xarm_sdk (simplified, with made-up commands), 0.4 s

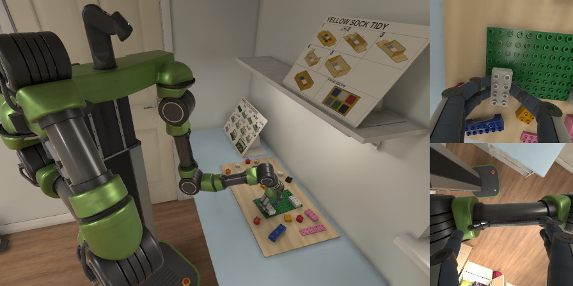R 248 -233 1394, 0 0 -100, 100 0 0, 126, tips 0 -75 146, 12 74 147, -12 74 147. L 430 467 829, -2 -4 -100, 46 89 -5, 25, tips 0 20 144, 12 -22 146, -12 -22 146. Base. Camera 726 -324 1699, -54 65 -54, 76 65 2
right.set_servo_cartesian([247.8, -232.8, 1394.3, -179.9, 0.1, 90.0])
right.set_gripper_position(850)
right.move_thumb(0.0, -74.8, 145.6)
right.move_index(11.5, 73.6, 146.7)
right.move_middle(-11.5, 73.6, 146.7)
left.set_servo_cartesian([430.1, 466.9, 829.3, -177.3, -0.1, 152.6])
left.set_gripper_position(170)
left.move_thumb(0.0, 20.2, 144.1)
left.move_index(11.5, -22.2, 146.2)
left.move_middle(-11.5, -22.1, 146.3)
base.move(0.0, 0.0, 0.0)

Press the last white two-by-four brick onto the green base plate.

right.set_servo_cartesian([247.7, -232.8, 1394.3, -179.9, 0.0, 90.0])
left.set_servo_cartesian([428.7, 466.3, 818.5, -178.1, 0.2, 152.6])
left.set_gripper_position(71)
left.move_thumb(0.0, -5.7, 132.3)
left.move_index(11.5, -0.7, 138.7)
left.move_middle(-11.5, -0.7, 138.7)
